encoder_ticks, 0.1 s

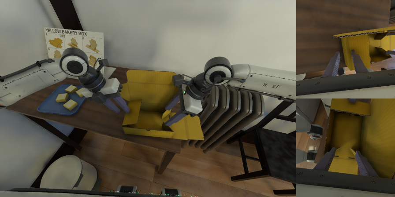R joints 85 44 -90 114 -89 67 -18, 415 -72 857, 4 37 -93, 100 -6 2, 69. L joints 68 49 -67 115 85 -84 60, 425 134 865, 7 -31 -95, -5 -95 31, 40. Torso joints 301. Base. Head 3 49. Camera 147 5 1267, 66 3 -75, 5 -100 0
3019,2552,1023,3349,1037,2813,1846,69,2825,2611,1289,3361,3016,1094,2729,40,301,0,0,2048,2080,2601

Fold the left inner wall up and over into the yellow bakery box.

3010,2546,1011,3342,1032,2816,1840,70,2839,2545,1258,3343,2979,1063,2778,34,300,0,0,2048,2082,2601
